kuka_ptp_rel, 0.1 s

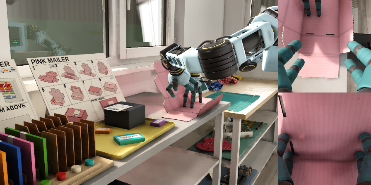R joints 51 23 -65 92 54 -97 -36, 462 -75 15, 1 0 -100, -7 100 0, 112, tips 19 -66 131, 19 66 131, -19 66 131, -19 -66 131. L joints 32 69 -44 120 100 -62 40, 404 153 109, 6 -66 -75, -100 -8 0, 75, tips 18 46 131, 19 -46 131, -19 -45 131, -19 45 131. Torso joints 642. Base. Camera -120 1266 344, 55 -81 -19, -83 -56 0

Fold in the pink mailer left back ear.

R: GRIP(101.1)
R: SET_middle({middle_x 0.0, middle_y 1.1, middle_z 0.0})
L: PTP_REL {A1 2.50, A2 -4.20, A3 -0.57, A4 -6.30, A5 -0.38, A6 -2.59, A7 -2.49}
L: GRIP(75.2)
